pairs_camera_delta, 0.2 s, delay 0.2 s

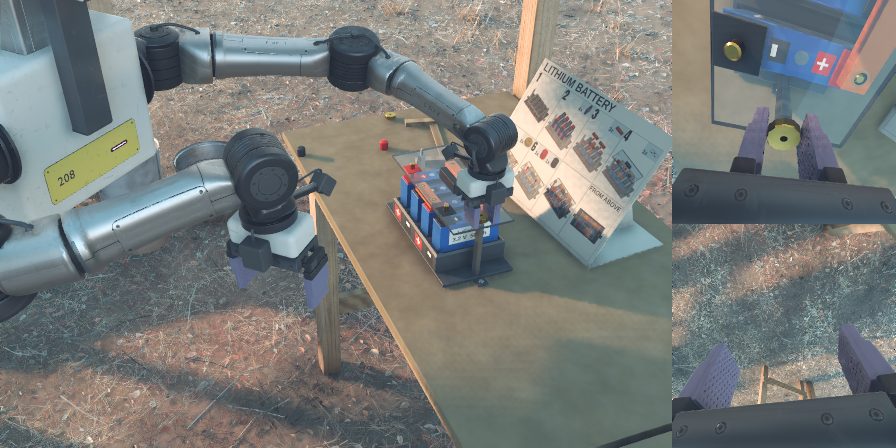R -69 74 971, 10 79 60, 88 21 -43, 94. L 277 -15 1459, 2 79 61, 92 -25 30, 30. Base. Camera 1843, -3 -81 -58

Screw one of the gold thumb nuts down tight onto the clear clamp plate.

R: position x=+0 y=+0 z=+0 | L: rotation rx=-0.1 ry=-0.3 rz=-0.2 grip=-30 | base forward=+0 left=+0 turn_left=+0.0
